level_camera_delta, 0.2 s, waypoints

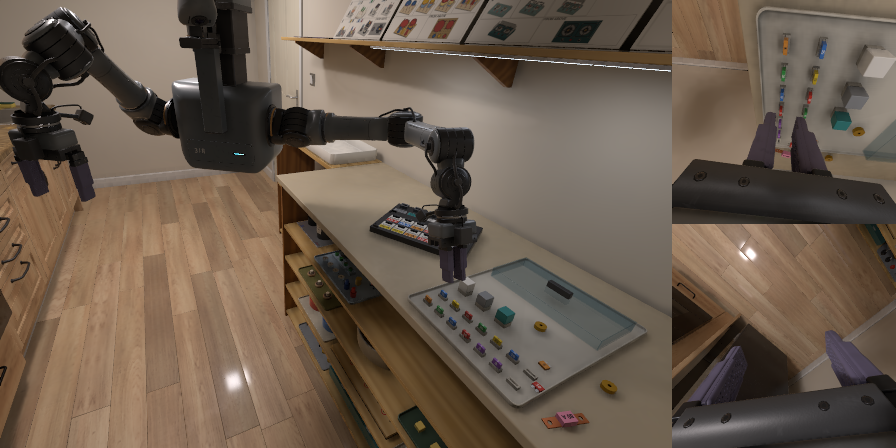R -536 292 635, 0 100 0, 99 0 -13, 94. L 286 450 618, 13 93 -35, 94 1 35, 22. Base. Camera 572, 2 47 88, 100 -5 0

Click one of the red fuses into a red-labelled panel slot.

R500500500 L540507488494492497500
